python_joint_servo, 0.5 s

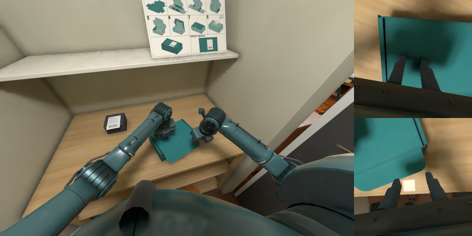R joints 21 36 -30 118 37 -98 30, 431 -208 124, 29 6 -96, 19 -98 0, 50. L joints 48 -9 -50 63 24 -97 59, 514 -45 91, 15 3 -99, 18 -98 0, 29. Torso joints 474. Base. Head -14 43. Camera 107 -19 607, 71 -17 -68, -24 -97 0
right.servo_j([0.374, 0.632, -0.522, 2.064, 0.639, -1.718, 0.528])
right.gripper.move(0.050)
left.servo_j([0.837, -0.150, -0.879, 1.100, 0.413, -1.691, 1.025])
left.gripper.move(0.029)
torso.move(0.474)
base.move(0.000, 0.000, 0.000)
head.move(-0.239, 0.751)

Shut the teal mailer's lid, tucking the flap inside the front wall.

right.servo_j([0.440, 0.631, -0.541, 2.012, 0.721, -1.706, 0.374])
left.servo_j([0.917, -0.184, -0.818, 0.979, 0.413, -1.699, 1.065])
left.gripper.move(0.030)
